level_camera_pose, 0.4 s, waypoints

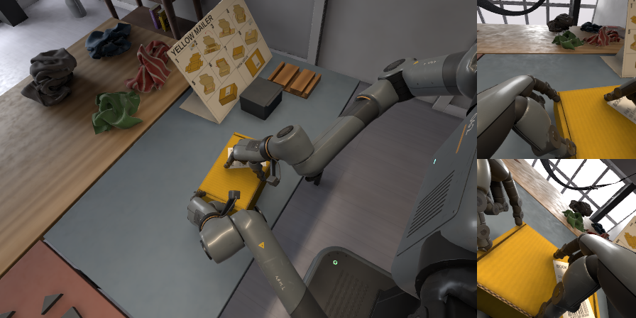R -53 707 430, -14 99 7, -88 -16 45, 69, tips 17 -15 121, 28 97 126, 6 44 75, -13 40 67. L -131 709 329, 26 80 54, 93 -7 -35, 48, tips 18 -2 124, 28 -90 126, 6 -43 75, -13 -41 67. Base. Camera 794, -8 83 55, 100 10 0
R487677358486599507412484545069t500500500i500500500m500500500r500500500 L467677332526580554593493465048t500500500i500500500m500500500r500500500 B500500500

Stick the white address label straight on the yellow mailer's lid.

R486677358486599507412484546052t500512504i501504498 L467680333526580554593494464044t490496499i500501499r500500501
